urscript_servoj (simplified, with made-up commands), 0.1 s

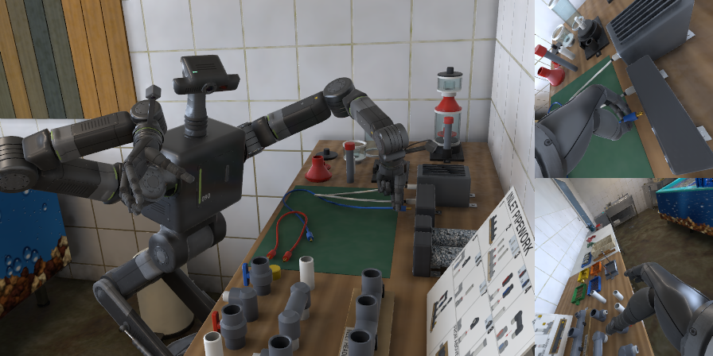R joints 37 117 20 139 -103 102 -19, 365 -413 305, 87 -10 -49, -16 -99 -7, 96, tips 15 -12 123, 21 106 124, 4 106 125, -13 107 122, -28 104 102. L joints 128 30 -122 80 -74 99 -22, 560 254 46, 14 -19 -97, 43 -87 23, 8, tips 15 -33 125, 23 -57 125, 6 -56 125, -10 -43 56, -22 -42 51. Torso joints 171. Base. Camera 1102 -1052 669, -57 75 -35, 81 58 -7
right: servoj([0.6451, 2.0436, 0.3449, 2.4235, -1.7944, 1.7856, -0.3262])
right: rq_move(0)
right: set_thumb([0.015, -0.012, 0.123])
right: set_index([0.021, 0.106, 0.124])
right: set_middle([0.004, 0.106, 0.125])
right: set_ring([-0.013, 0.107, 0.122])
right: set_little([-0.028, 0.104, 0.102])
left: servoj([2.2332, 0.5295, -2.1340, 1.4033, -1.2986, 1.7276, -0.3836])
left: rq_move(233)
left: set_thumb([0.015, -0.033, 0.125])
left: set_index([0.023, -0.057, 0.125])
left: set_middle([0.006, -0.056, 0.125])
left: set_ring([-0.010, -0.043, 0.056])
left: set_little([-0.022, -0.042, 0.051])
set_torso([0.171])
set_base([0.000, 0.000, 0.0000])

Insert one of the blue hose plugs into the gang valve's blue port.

left: servoj([2.2161, 0.5119, -2.1330, 1.3394, -1.3075, 1.7296, -0.4234])
left: rq_move(255)
left: set_thumb([0.018, -0.061, 0.113])
left: set_index([0.021, -0.043, 0.120])
left: set_middle([0.005, -0.046, 0.119])
left: set_ring([-0.011, -0.043, 0.056])
set_base([0.000, 0.000, -0.0001])
